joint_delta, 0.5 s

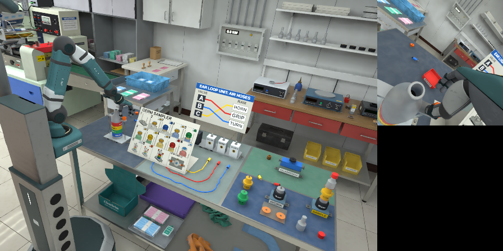R joints 12 10 136 -3 0, 494 -78 1033, 0 0 -100, 98 -21 0, 46, tips 19 14 125, 24 75 126, 6 75 125. Torso joints 701. Base. Camera -631 -1124 1786, 79 40 -47, 50 -86 9

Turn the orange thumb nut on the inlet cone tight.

R512515478506498487t494513499m500501500 B500500500
